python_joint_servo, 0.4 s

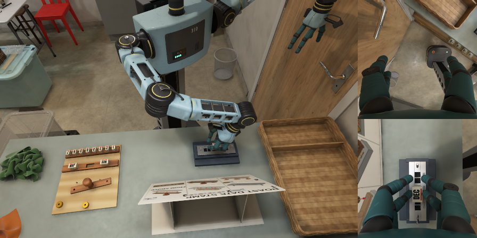R joints 86 11 -104 72 -88 100 92, 463 -99 89, -22 -37 -90, -86 50 0, 15, tips 19 -16 131, 19 15 131, -19 16 131, -19 -17 132. L joints -4 116 18 101 118 -97 108, 402 412 347, 0 0 -100, 0 -100 0, 112, tips 19 66 131, 19 -66 131, -19 -66 131, -19 66 131. Torso joints 726. Base. Camera 775 -439 863, -53 30 -80, 55 84 -5
right.servo_j([1.503, 0.194, -1.816, 1.258, -1.542, 1.751, 1.599])
right.gripper.move(0.015)
right.move_thumb(0.019, -0.016, 0.131)
right.move_index(0.019, 0.015, 0.131)
right.move_middle(-0.019, 0.016, 0.131)
right.move_ring(-0.019, -0.017, 0.132)
left.servo_j([-0.070, 2.022, 0.314, 1.766, 2.060, -1.692, 1.885])
left.gripper.move(0.112)
left.move_thumb(0.019, 0.066, 0.131)
left.move_index(0.019, -0.066, 0.131)
left.move_middle(-0.019, -0.066, 0.131)
left.move_ring(-0.019, 0.066, 0.131)
torso.move(0.726)
base.move(0.000, 0.000, 0.000)

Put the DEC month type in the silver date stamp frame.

right.servo_j([1.501, 0.193, -1.817, 1.260, -1.546, 1.744, 1.602])
right.move_thumb(0.019, -0.015, 0.131)
right.move_middle(-0.019, 0.004, 0.126)
right.move_ring(-0.019, -0.003, 0.127)
left.servo_j([-0.071, 2.021, 0.313, 1.765, 2.060, -1.692, 1.883])
